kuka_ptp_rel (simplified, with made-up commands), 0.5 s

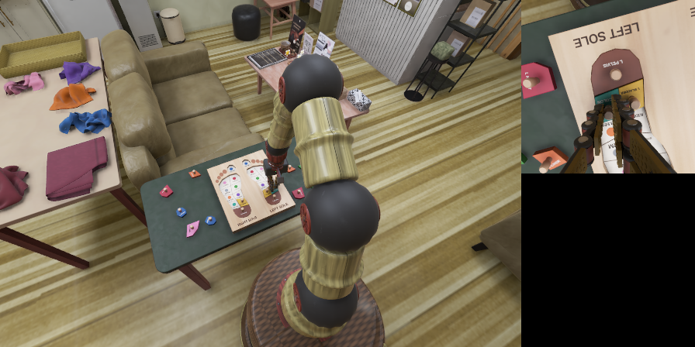R joints 21 22 38 99 0 21 -4, 489 -178 55, 0 0 -100, 29 96 0, 10. Torso joints 287. Base. Camera 40 153 967, 49 -28 -83, -50 -87 0

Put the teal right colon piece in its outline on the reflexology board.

GRIP(20.5)
